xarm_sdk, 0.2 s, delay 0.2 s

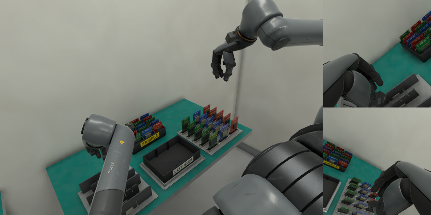R 504 -33 366, 0 0 -100, 100 0 0, 17, tips 17 30 124, 25 64 125, 6 64 124, -13 40 67. L 570 409 157, 6 2 -100, -97 -21 -6, 12, tips 17 -33 124, 25 -61 125, 6 -61 125, -13 -40 66. Camera 1 404 643, 79 -32 -52, -42 -90 -9
right.set_servo_cartesian([504.5, -33.3, 365.6, -180.0, 0.0, 90.0])
right.set_gripper_position(154)
right.move_thumb(16.7, 30.0, 123.5)
right.move_index(25.1, 64.1, 124.7)
right.move_middle(5.6, 63.7, 124.4)
right.move_ring(-13.1, 40.0, 66.9)
left.set_servo_cartesian([569.5, 409.3, 156.8, -176.3, 0.1, -77.6])
left.set_gripper_position(105)
left.move_thumb(16.7, -32.7, 123.7)
left.move_index(24.8, -61.1, 124.7)
left.move_middle(5.6, -61.1, 124.8)
left.move_ring(-13.1, -40.3, 66.3)

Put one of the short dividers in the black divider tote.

right.set_servo_cartesian([504.5, -33.4, 365.5, -180.0, 0.0, 89.9])
right.set_gripper_position(156)
right.move_thumb(16.9, 30.3, 123.4)
right.move_index(24.6, 64.4, 125.0)
right.move_middle(5.6, 63.0, 124.5)
right.move_ring(-13.1, 40.1, 67.3)
left.set_servo_cartesian([576.6, 415.9, 101.2, -175.9, 0.3, -76.1])
left.move_index(24.4, -60.8, 124.4)
left.move_middle(5.6, -61.2, 124.5)
left.move_ring(-13.1, -40.3, 65.9)
